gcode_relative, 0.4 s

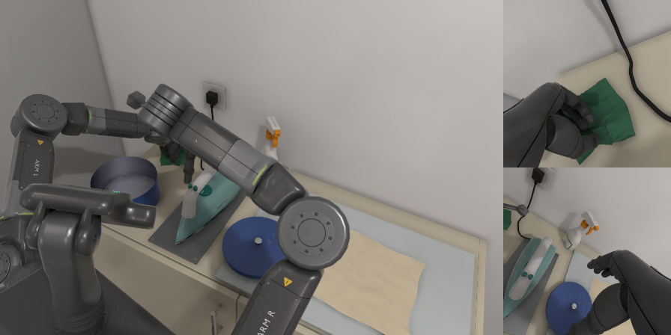R 429 81 298, 0 0 -100, 100 0 0, 96, tips 15 -12 123, 21 106 124, 4 106 125, -13 107 122, -28 104 102. L 630 412 3, 0 0 -100, -83 -55 0, 13, tips 15 -31 125, 21 -60 125, 4 -58 125, -13 -55 122, -28 -59 110. Camera -12 -327 836, 62 41 -68, 58 -81 4

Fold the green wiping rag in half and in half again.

T1 G91 G1 X0.0 Y0.1 Z0.0
T2 G91 G1 X-0.2 Y0.1 Z0.9 A0.0 B0.0 C0.0 S0.2
T2 M100 (thumb) 0.0 -4.1 -0.2
T2 M100 (index) 0.0 5.8 0.1
T2 M100 (middle) 0.0 6.2 0.2
T2 M100 (ring) 0.0 5.4 -0.9
T2 M100 (little) -0.3 7.6 -0.9
